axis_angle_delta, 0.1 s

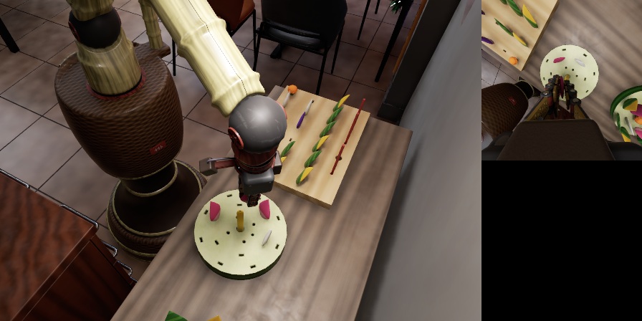R 659 -2 1007, -14 10 -99, 85 -51 -17, 10. Base. Camera 935 -266 1640, -46 39 -80, 66 75 -1

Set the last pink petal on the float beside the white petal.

position: 2.6 -4.1 -3.0; rotation: -0.10 -0.08 -0.99 5.6; gripper: 1.0
base: 0.0 0.0 0.0
